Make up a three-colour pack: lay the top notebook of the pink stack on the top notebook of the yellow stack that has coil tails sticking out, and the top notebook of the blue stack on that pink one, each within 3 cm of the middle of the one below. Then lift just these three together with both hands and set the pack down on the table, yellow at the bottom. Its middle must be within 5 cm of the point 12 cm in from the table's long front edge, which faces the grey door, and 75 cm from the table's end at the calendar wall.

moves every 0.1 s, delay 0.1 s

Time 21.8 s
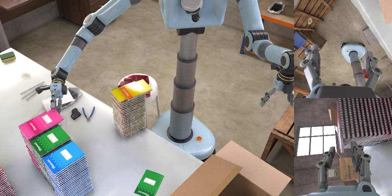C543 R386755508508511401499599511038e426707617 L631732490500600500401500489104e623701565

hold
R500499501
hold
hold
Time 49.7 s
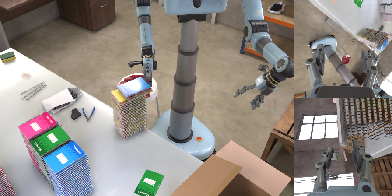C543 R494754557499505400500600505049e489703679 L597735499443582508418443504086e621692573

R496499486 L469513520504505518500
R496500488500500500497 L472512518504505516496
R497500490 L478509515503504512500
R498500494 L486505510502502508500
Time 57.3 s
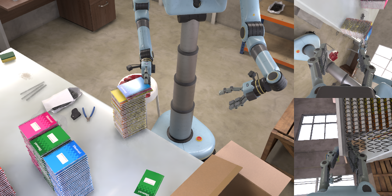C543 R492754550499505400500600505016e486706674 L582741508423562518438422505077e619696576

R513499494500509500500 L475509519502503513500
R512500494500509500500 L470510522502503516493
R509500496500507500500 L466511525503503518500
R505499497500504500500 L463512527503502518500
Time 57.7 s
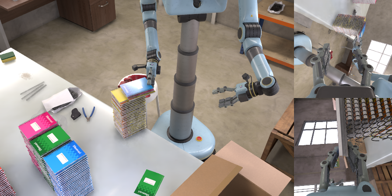C543 R497754548487505401501600505016e498708672 L572745515415547523453412505064e616699579

R502499499500502500500 L461512528502501518500
R501499500500501500524 L459512529502500518500
L458511529502499517500
L460511528501498515500
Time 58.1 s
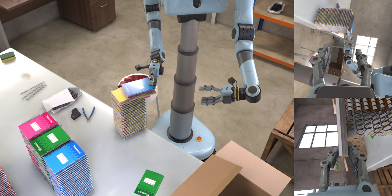C543 R498754548482505402501600505020e502708671 L556750526406522526477403503064e610703583

L469509521501498511500
R499500501500499500500 L479506514501498507500
R499500503500494500500 L487504508500499504500
R498500505500488500500 L491502506
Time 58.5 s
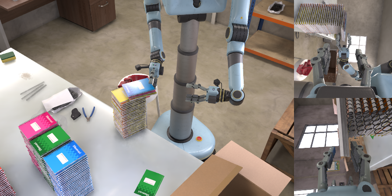C543 R498754548483505402501600505041e502708671 L542754535403506523494400501064e604705587

R496500507500484500500 L495500503500500501500
R494500508500482500496
R493500509500483500500
R493500507500486500500
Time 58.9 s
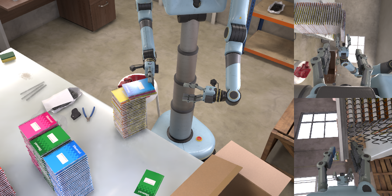C543 R497754550503505400500600505038e488707674 L540754537403503523497400501064e603705587

R495500504500491500500
hold
hold
R501500500500501500464
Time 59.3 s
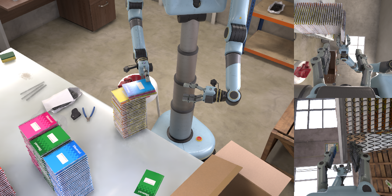C543 R495754552518505402499600505037e476705673 L540754537403504523497400501064e603705587

hold
hold
hold
hold
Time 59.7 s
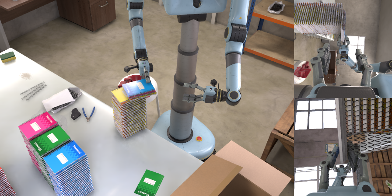C543 R495754552517506402499600505017e477705673 L540754537403504523497400501064e603705587

hold
hold
hold
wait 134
R505499500 L499500500
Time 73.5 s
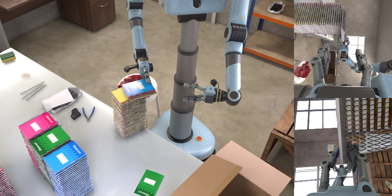C543 R495754552517505402499600505016e477705673 L540754537403504523497400501064e603705587

R511499500500499500500
R519499499500498500500 L499500500
R527499497500497499500 L499501500
R533499495500495499500 L497501500
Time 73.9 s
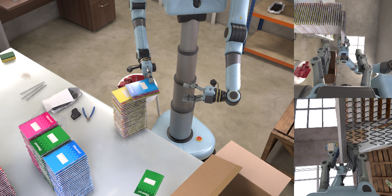C543 R500754552518505402499600505016e481706674 L539754537403504523497400501064e603705586

R536498493500493500500 L497501500
R538498492500491500500 L497500500
R540498491500490500500 L497500501500499500491
R539498491499490500500 L498500501
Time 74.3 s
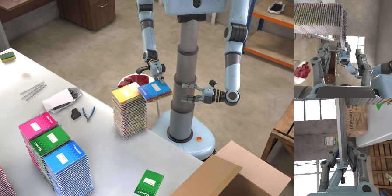C543 R516754549528506404499600506016e492708672 L538755536403504523497400501064e603703585

R536498492499491500500 L498501501500500500481
R528499495500493500500
R518499497500495500500 L498500500
R509499499
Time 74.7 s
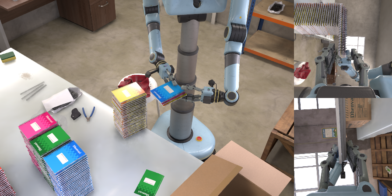C543 R529754546538506408499600506016e501710668 L537755537403503523497400501042e602704585

hold
hold
L500500500500500500460
L500500500500500500460
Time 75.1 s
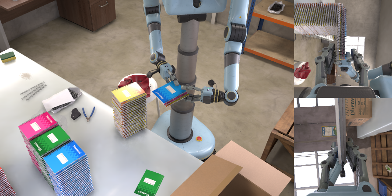C543 R531753546539506408498600505016e502710668 L537755537403504523497400501042e602703585

L500499500500500500460
R500499500
hold
hold
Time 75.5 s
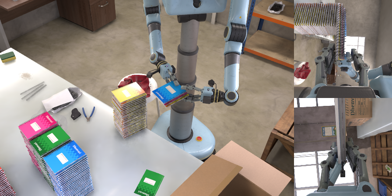C543 R531753546539505408498600505016e502710668 L537755537403504523496400501042e602703585

hold
L500500500500500500466
hold
hold
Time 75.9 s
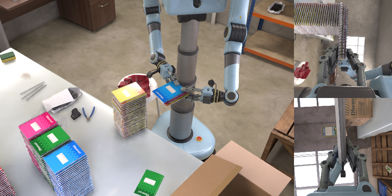C543 R531753546539505408498600505016e502710668 L537755537403504523496400500018e602703585

hold
hold
hold
hold
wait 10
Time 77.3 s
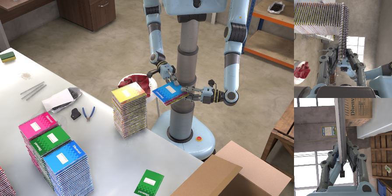C543 R531753546539505408498600505016e502710668 L537755537403504523496400500017e602703585

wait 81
R501496497 L502497497499499501500
R502493492500499499500 L503494493499498501500
R505488485500497499500 L506489485499497501500
R507485479500497499500 L508486480499496500500
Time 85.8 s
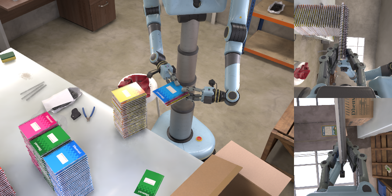C543 R531752544541506409497600505016e502711667 L538754534402504521496400500017e602703585

R507481474500496499500 L510482475499496500500
R507480472500496499500 L509481473499495501500
R505478469499495499500 L508479471499494501500
R504478468499495498500 L507479470499494500500
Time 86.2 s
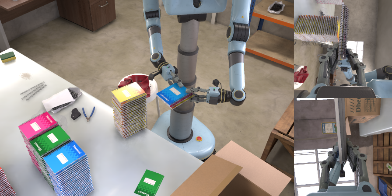C543 R535745533547506412497600505016e502715660 L542746524401504515496400500017e605702582

R504478468499495499500 L506479471499494500500
R504478470500495499500 L506480473499495501500
R503483477500496499500 L505484479499496501500
R501488485 L503490487499497500500
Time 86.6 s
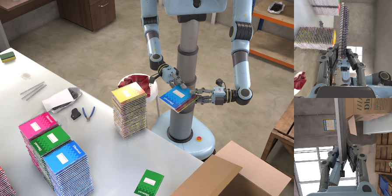C543 R537736520554506416496600505016e498719648 L544738512400504507496400500017e606698578

R500494493 L501495495
hold
hold
R500499500
hold
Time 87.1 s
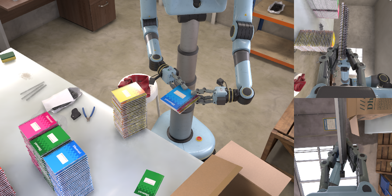C543 R537735517555505417497600504016e498720644 L545736509400504505496400500017e607696576

hold
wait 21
R500500500500500499500 L501502501e501501499
R500503500e500505500 L501505501e501504499
R500508500e500509500 L501509501e501509500
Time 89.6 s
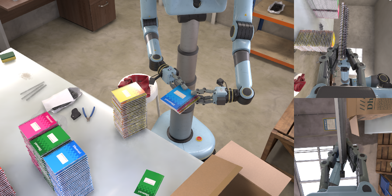C543 R537735517555505417497600504016e498720644 L545736509400504505496400500017e607696576

R500512500e500513500 L500513501e500513500
R500515500e500517500 L500517501e500517500
R500519500e500520500 L500520501e500520499
R500522500e500522500 L500524501e501519497
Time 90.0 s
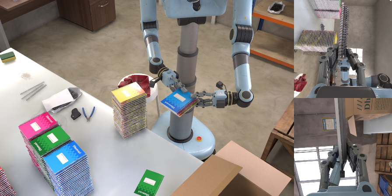C543 R537740517555505417497600504016e498725644 L545742509400504504496400500017e607701576

R500526500e500522500 L501527501e502515493
R500524500e500522500 L501526501e501516494
R500522500e500522500 L500524501e501519497
R500520500e500522500 L500522501e500523500
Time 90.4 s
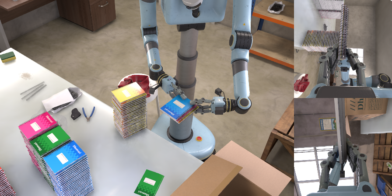C543 R537751517555505417497600504016e498735644 L545752509400504504496400500017e607709574

R500522500e500522500 L500523502e500521499
R500520500e500521500 L500521501e500522501
R500518500e501521500 L500520501e500524503
R500519500e501521500 L500520501e500524502
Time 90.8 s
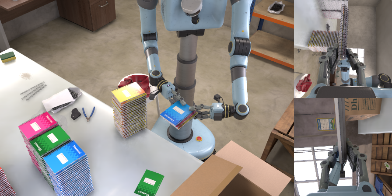C543 R537760517555505417497600504016e497744644 L545762509400504504496400500017e607718574

R500520500e501521500 L501521502e500524502
R500519500e500521500 L500521501e500524502
R500520500e500521500 L500522501e500523501
R500520500e501521500 L500521501e500524501
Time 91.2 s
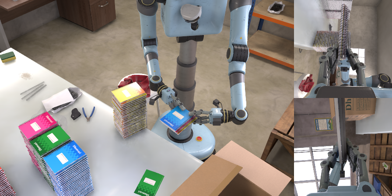C543 R537769517555505417497600504016e497753644 L545771509400504504496400500017e607728575

R500521500e501521500 L501522501e500522500
R500521500e500521500 L500522501e500523500
R500520500e500521500 L500521501e500525502
R500520500e501521500 L500521501e500525502
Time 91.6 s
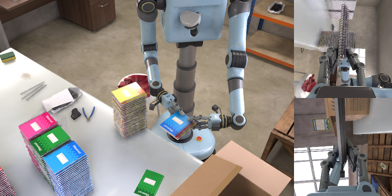C543 R537778517555505417497600504016e498762643 L545780509400504505496400500017e607737575

R500520500e501521500 L500521502e500525502
R500519500e501521500 L500520501e500525503
R500519500e501521500 L500520501e500525502
R500520500e501521500 L500522501e500524501
